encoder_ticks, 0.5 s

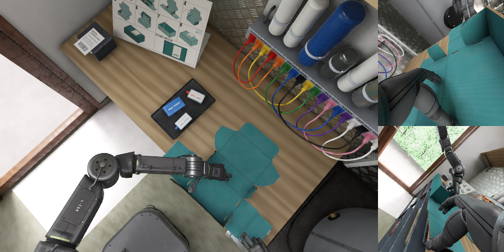R joints 40 58 -57 90 123 -50 -83, 490 -204 31, 14 33 -93, 14 92 35, 63, tips 12 -1 104, 20 74 105, 5 75 105, -8 33 55, -18 33 49. L joints 66 30 -85 77 76 -40 -9, 588 54 13, 2 -1 -100, -59 81 -2, 81, tips 13 8 103, 19 -89 104, 5 -89 105, -8 -34 55, -18 -33 51. Torso joints 707. Base. Camera 492 119 1059, 16 15 -98, 70 -72 0
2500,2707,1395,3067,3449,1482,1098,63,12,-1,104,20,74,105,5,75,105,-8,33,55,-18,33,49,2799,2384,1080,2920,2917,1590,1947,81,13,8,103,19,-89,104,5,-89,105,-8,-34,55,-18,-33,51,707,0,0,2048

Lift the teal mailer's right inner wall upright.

2687,2673,1336,3164,3343,1445,1347,55,13,7,104,20,74,105,5,74,106,-8,33,55,-18,33,50,2796,2373,1076,2900,2924,1584,1938,80,14,7,103,19,-89,104,4,-93,105,-8,-34,55,-18,-33,51,705,0,0,2048
